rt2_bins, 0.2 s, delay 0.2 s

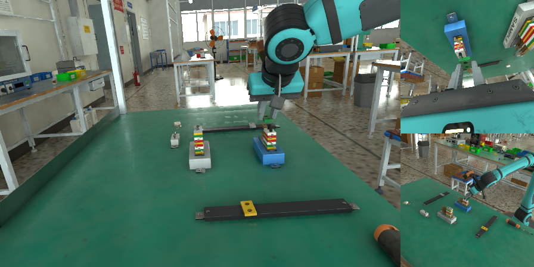R 671 -262 130, 11 -56 -82, 98 19 0, 21. Base. Camera 714 396 314, 18 -93 -33, -98 -17 -6

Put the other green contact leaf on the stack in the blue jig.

0 128 127 127 128 128 128 219 128 128 128
